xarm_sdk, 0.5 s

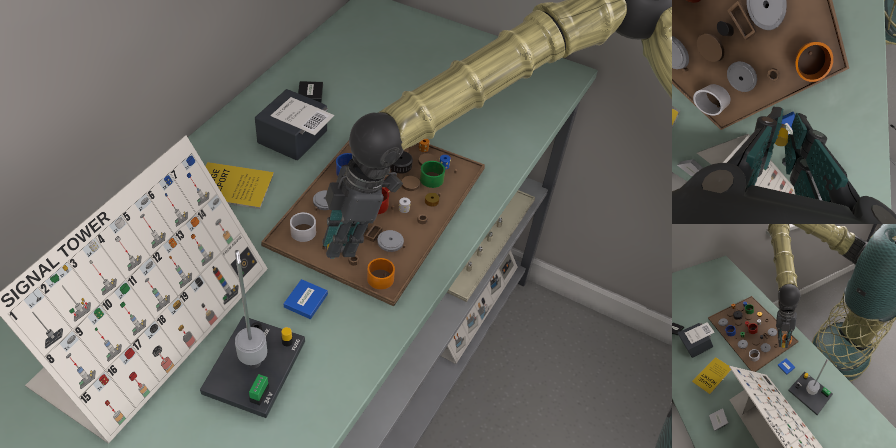R 784 15 111, 17 20 -97, -74 68 1, 16. Base. Camera 307 757 1122, 37 -57 -74, -84 -55 0
arm.set_servo_cartesian([783.7, 14.8, 111.1, 179.4, 14.9, -132.8])
arm.set_gripper_position(118)
base.move(0.0, 0.0, 0.0)

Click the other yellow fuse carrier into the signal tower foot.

arm.set_servo_cartesian([821.8, 134.6, 114.1, 179.5, 15.3, -120.6])
arm.set_gripper_position(59)
